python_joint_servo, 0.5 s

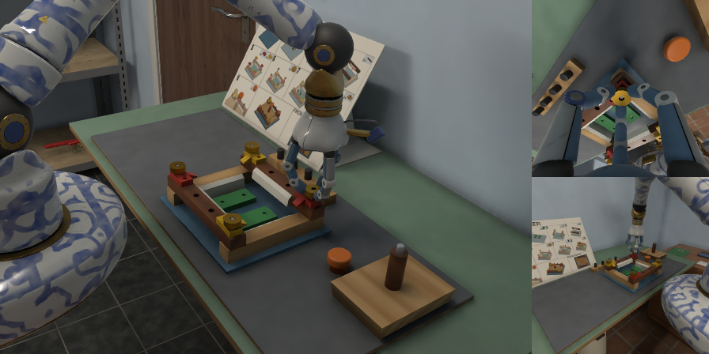R joints -26 50 -58 99 50 61 114, 533 -107 103, 2 2 -100, -96 -28 -2, 22, tips 0 -16 146, 16 11 146, -18 12 147. Torso joints 580. Base. Camera 1 -744 609, 48 71 -51, 84 -54 3
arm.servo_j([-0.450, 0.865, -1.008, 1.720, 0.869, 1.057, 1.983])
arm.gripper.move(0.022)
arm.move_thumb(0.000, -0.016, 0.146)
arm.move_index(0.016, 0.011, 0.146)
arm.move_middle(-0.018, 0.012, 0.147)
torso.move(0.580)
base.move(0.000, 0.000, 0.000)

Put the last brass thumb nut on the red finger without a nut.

arm.servo_j([-0.529, 0.979, -1.178, 1.736, 1.025, 1.160, 2.896])
arm.gripper.move(0.007)
arm.move_thumb(0.000, -0.001, 0.138)
arm.move_index(-0.005, 0.006, 0.136)
arm.move_middle(0.004, -0.001, 0.135)
